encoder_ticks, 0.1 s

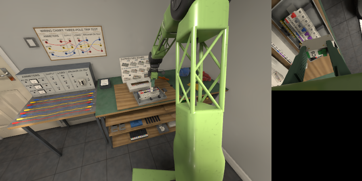R joints -8 27 110 0 43 93, 754 96 189, 0 0 -100, -100 -9 0, 44. Torso joints 581. Base. Head 3 38. Camera 26 200 694, 78 4 -62, 6 -100 0
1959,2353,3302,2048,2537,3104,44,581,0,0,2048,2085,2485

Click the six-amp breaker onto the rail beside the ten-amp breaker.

1984,2361,3271,2048,2560,3037,29,581,0,0,2048,2084,2485
